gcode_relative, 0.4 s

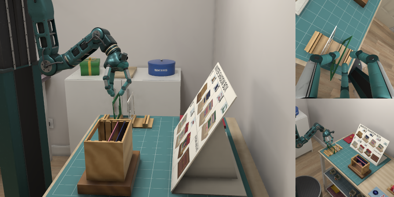R 430 -29 139, 16 -44 -88, -94 -33 0, 32, tips 0 -24 153, 21 12 152, -21 12 152. Camera 1097 -1142 503, -41 87 -29, 91 42 -1

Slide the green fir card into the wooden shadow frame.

G91 G1 X2.0 Y-0.5 Z-12.9 A0.0 B0.0 C0.0 S21.6
M100 (thumb) 0.0 6.0 0.0
M100 (index) -4.0 -2.8 0.0
M100 (middle) 4.7 -2.6 0.2
